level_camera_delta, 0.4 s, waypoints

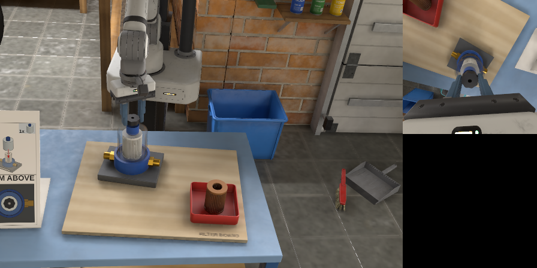R -116 774 1106, 0 100 0, -88 0 -47, 36. Base. Camera 972, 6 59 81, 100 -10 0

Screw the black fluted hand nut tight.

R500499499500525500512 B499500500
